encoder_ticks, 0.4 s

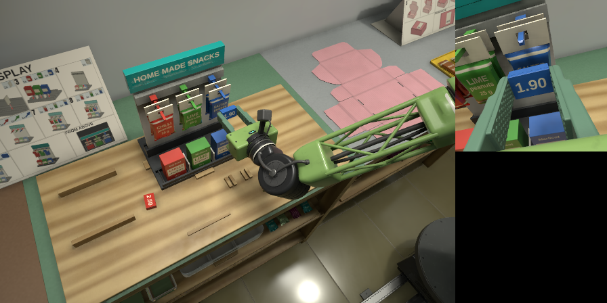R joints -13 53 79 -103 64 133, 1146 42 229, 66 -74 -14, -75 -66 0, 41. Torso joints 554. Base. Camera 1066 561 806, 8 -57 -82, -98 -21 5
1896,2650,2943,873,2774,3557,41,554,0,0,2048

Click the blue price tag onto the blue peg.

1897,2661,2942,780,2860,3598,30,554,0,0,2048
